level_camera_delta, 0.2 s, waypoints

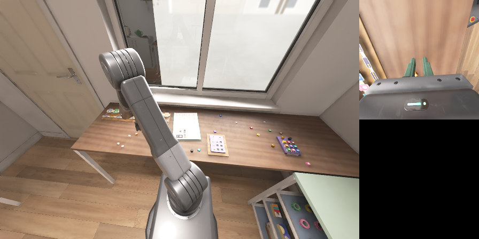R -250 673 556, 0 100 0, -10 0 -99, 19. Base. Camera 739, 0 70 71, 100 0 0

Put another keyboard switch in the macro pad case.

R445500505500500501500 B500500500
